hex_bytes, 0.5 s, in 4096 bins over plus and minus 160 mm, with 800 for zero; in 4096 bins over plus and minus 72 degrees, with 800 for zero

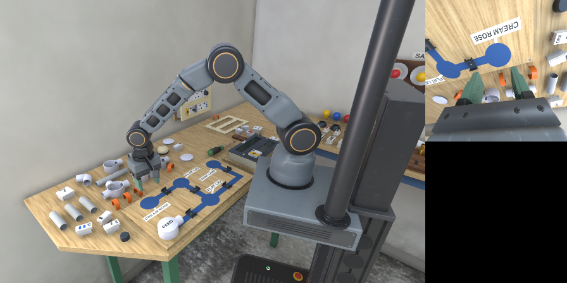R -227 527 702, 0 100 1, -74 1 -68, 54. Base. Camera 626, 0 46 89, 100 0 0

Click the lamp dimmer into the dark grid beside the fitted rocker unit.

972E518497FE7FE8226E2800800800
